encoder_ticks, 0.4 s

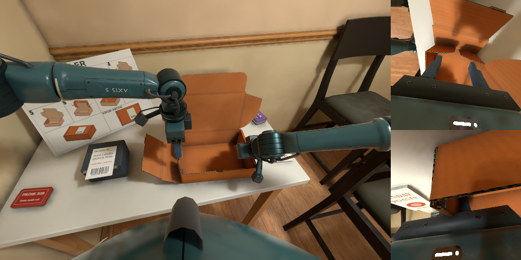R joints 85 49 -118 115 -144 56 -93, 472 -204 21, 52 1 -85, -5 100 -1, 14. L joints 95 19 -104 94 -86 76 -12, 445 35 119, 1 -1 -100, 100 6 1, 64. Torso joints 396. Base. Head -3 46. Camera 106 -2 526, 70 -4 -71, -5 -100 0
3010,2606,701,3355,408,2689,987,14,3128,2264,860,3123,1064,2918,1912,64,396,0,0,2048,2015,2568

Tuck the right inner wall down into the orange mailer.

2980,2599,692,3330,360,2677,1010,14,3128,2259,861,3114,1068,2921,1907,64,395,0,0,2048,2015,2568
